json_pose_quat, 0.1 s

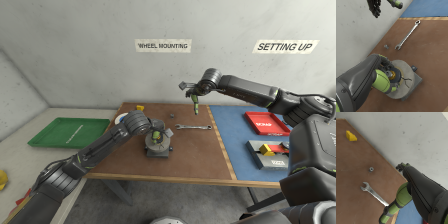R 554 -278 1058, 0 0 -100, 99 -12 0, 96, tips 15 -34 109, 21 127 109, 4 128 110, -13 129 106, -30 123 87. L 446 -65 983, 0 1 -100, -81 59 0, 48, tips 16 -16 124, 21 -79 125, 4 -79 125, -13 -74 122, -27 -76 110. Base. Head -15 40. Camera 106 -24 1432, 74 -20 -64, -26 -97 0
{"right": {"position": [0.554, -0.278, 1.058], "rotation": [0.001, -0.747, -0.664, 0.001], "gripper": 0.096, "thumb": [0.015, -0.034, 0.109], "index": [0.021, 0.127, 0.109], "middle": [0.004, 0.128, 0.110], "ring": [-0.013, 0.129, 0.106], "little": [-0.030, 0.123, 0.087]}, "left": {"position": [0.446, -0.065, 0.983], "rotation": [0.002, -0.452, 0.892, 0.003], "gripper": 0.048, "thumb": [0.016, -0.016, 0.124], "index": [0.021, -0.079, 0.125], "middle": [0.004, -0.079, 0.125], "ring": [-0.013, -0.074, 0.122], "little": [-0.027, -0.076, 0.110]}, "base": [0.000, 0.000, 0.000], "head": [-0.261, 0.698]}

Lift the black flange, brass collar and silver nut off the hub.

{"right": {"thumb": [0.015, -0.035, 0.108], "middle": [0.004, 0.127, 0.111], "little": [-0.030, 0.123, 0.086]}, "left": {"position": [0.446, -0.065, 0.984], "gripper": 0.033, "thumb": [0.016, -0.038, 0.120], "index": [0.020, -0.065, 0.123], "middle": [0.004, -0.068, 0.123], "ring": [-0.013, -0.072, 0.122], "little": [-0.027, -0.073, 0.110]}}
